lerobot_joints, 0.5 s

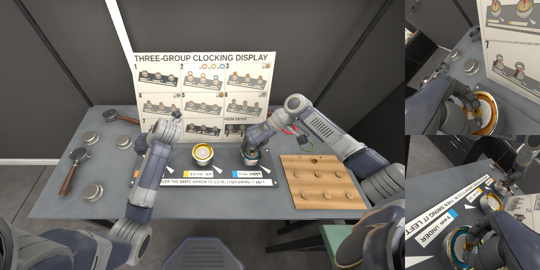R joints 51 63 -85 71 99 -82 -86, 473 -201 67, 0 0 -100, -22 98 0, 15, tips 15 31 124, 24 61 125, 6 60 126, -10 41 66, -21 39 60. L joints -15 19 -4 95 -37 -105 72, 472 201 65, 1 0 -100, -41 -91 0, 14, tips 14 -29 124, 24 -59 126, 6 -59 126, -10 -40 66, -21 -39 59. Torso joints 664. Base. Head 0 53. Camera 108 0 659, 60 0 -80, 0 -100 0
{"right_j1.pos": 50.6, "right_j2.pos": 62.7, "right_j3.pos": -84.6, "right_j4.pos": 71.2, "right_j5.pos": 99.2, "right_j6.pos": -82.0, "right_j7.pos": -86.4, "right_grip.pos": 16, "right_thumb_x.pos": 15.0, "right_thumb_y.pos": 30.5, "right_thumb_z.pos": 124.3, "right_index_x.pos": 23.8, "right_index_y.pos": 61.0, "right_index_z.pos": 125.1, "right_middle_x.pos": 6.2, "right_middle_y.pos": 59.8, "right_middle_z.pos": 125.6, "right_ring_x.pos": -9.6, "right_ring_y.pos": 40.6, "right_ring_z.pos": 66.0, "right_little_x.pos": -20.9, "right_little_y.pos": 39.0, "right_little_z.pos": 59.7, "left_j1.pos": -14.9, "left_j2.pos": 18.6, "left_j3.pos": -3.9, "left_j4.pos": 94.8, "left_j5.pos": -37.3, "left_j6.pos": -105.0, "left_j7.pos": 72.1, "left_grip.pos": 15, "left_thumb_x.pos": 14.4, "left_thumb_y.pos": -29.4, "left_thumb_z.pos": 124.1, "left_index_x.pos": 24.0, "left_index_y.pos": -59.0, "left_index_z.pos": 126.1, "left_middle_x.pos": 6.3, "left_middle_y.pos": -58.7, "left_middle_z.pos": 125.7, "left_ring_x.pos": -9.6, "left_ring_y.pos": -40.3, "left_ring_z.pos": 66.2, "left_little_x.pos": -20.9, "left_little_y.pos": -39.3, "left_little_z.pos": 59.3, "t1.pos": 664.0, "forward.pos": 0.0, "left.pos": 0.0, "turn_left.pos": 0.0, "pan.pos": 0.0, "tilt.pos": 53.0}

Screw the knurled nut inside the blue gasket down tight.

{"right_j1.pos": 64.2, "right_j2.pos": 57.3, "right_j3.pos": -88.8, "right_j4.pos": 88.3, "right_j5.pos": 84.0, "right_j6.pos": -64.3, "right_j7.pos": -49.2, "right_grip.pos": 0, "right_thumb_x.pos": 16.7, "right_thumb_y.pos": 43.5, "right_thumb_z.pos": 120.1, "right_index_x.pos": 22.8, "right_index_y.pos": 52.9, "right_index_z.pos": 123.1, "right_middle_x.pos": 6.3, "right_middle_y.pos": 53.6, "right_middle_z.pos": 123.0, "right_ring_x.pos": -9.6, "right_ring_y.pos": 40.5, "right_ring_z.pos": 61.4, "right_little_x.pos": -20.1, "right_little_y.pos": 39.5, "right_little_z.pos": 55.0, "left_j1.pos": -7.6, "left_j2.pos": 9.4, "left_j3.pos": -3.7, "left_j4.pos": 106.1, "left_j5.pos": -23.5, "left_j6.pos": -87.1, "left_j7.pos": 38.5, "left_grip.pos": 0, "left_thumb_x.pos": 16.1, "left_thumb_y.pos": -45.1, "left_thumb_z.pos": 120.7, "left_index_x.pos": 22.7, "left_index_y.pos": -52.6, "left_index_z.pos": 123.4, "left_middle_x.pos": 5.8, "left_middle_y.pos": -52.9, "left_middle_z.pos": 123.0, "left_ring_x.pos": -9.6, "left_ring_y.pos": -40.2, "left_ring_z.pos": 61.1, "left_little_x.pos": -20.9, "left_little_y.pos": -39.3, "left_little_z.pos": 56.3, "t1.pos": 664.3, "forward.pos": 0.0, "left.pos": 0.0, "turn_left.pos": 0.0, "pan.pos": 0.0, "tilt.pos": 53.0}
